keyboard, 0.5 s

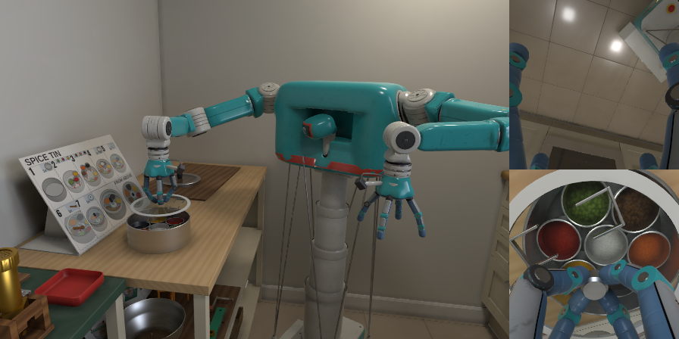R -274 365 1009, 0 100 0, -97 0 -22, 15, tips 0 -15 122, 15 0 123, 0 13 123, -13 0 122. L 336 344 805, 0 100 0, -81 0 59, 126, tips 0 73 123, 73 0 123, 0 -73 123, -73 0 123. Base. Camera 492, 1 26 97, 100 -2 0

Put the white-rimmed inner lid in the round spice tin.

R> a2 f6 s11 e1 x15
